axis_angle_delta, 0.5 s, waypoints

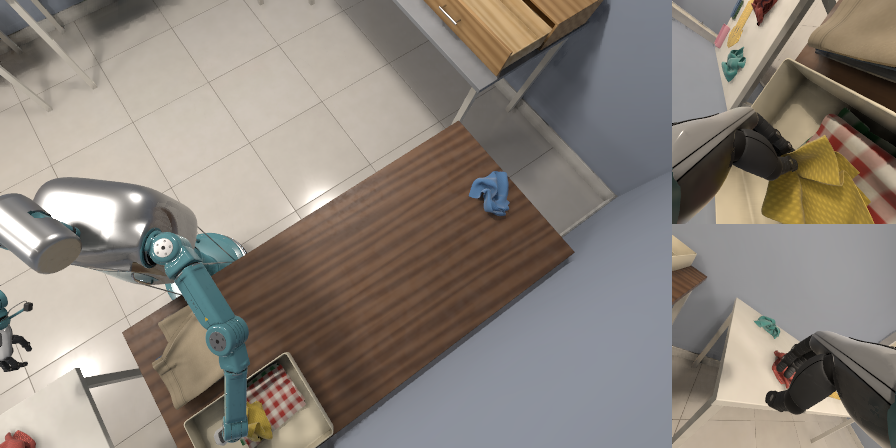R 438 -263 193, 33 8 -94, 92 20 34, 33, tips 15 23 124, 21 70 126, 4 71 125. L 593 454 70, 0 25 -97, -64 74 19, 0, tips 14 -36 125, 22 -48 125, 4 -48 125. Base. Camera 246 754 1487, -29 -3 -96, -12 99 0

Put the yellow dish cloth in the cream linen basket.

right position: 0.0 0.0 0.0; gripper: 3.3; thumb: 0.0 0.0 0.0
left position: 0.8 -1.2 -0.1; rotation: 0.87 0.48 -0.08 15.1; thumb: 0.6 -3.9 -2.1; index: -0.4 2.6 -1.5; middle: 0.1 1.1 -0.6
base: 0.0 0.0 0.0
